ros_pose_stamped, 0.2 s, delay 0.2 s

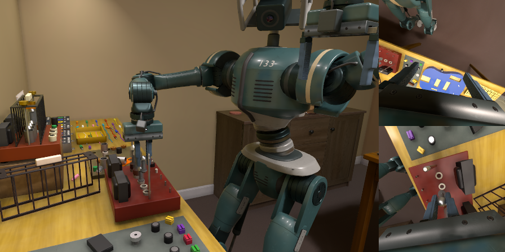R 455 -93 127, -1 0 -100, 97 -22 -1, 20. L 252 332 408, 0 0 -100, 0 100 0, 110. Base. Camera 767 612 437, -54 -80 -25, -83 56 2
right_pose: {position: {x: 0.4551, y: -0.0926, z: 0.1271}, orientation: {x: -0.782, y: -0.623, z: 0.003, w: 0.001}}
right_gripper: {position: 0.0195}
left_pose: {position: {x: 0.2523, y: 0.3322, z: 0.4082}, orientation: {x: -0.001, y: 1.000, z: 0.000, w: 0.001}}
left_gripper: {position: 0.1100}
base: {forward: 0.0000, left: 0.0000, turn_left: 0.000}

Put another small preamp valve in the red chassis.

right_pose: {position: {x: 0.4558, y: -0.0914, z: 0.0967}, orientation: {x: -0.782, y: -0.623, z: 0.000, w: 0.001}}
right_gripper: {position: 0.0004}
left_pose: {position: {x: 0.2522, y: 0.3319, z: 0.4084}, orientation: {x: -0.001, y: 1.000, z: 0.000, w: 0.001}}
